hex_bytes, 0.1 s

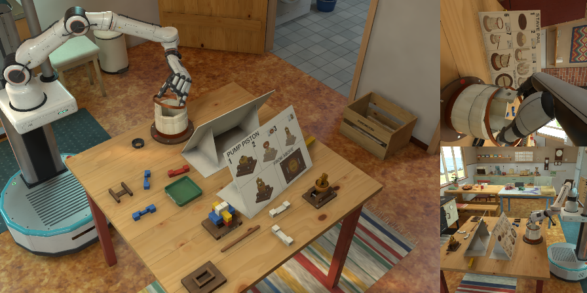R -225 1279 1717, -41 72 -56, 80 0 -59, 74, tips 23 0 179, 22 129 181, 8 62 105, -14 57 94, -30 55 85. Base. Camera 1464, 0 68 74, 100 0 0

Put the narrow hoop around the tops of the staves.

8327FA8338008008000007FA7F07F9800800800800800800800800800800800800800800800
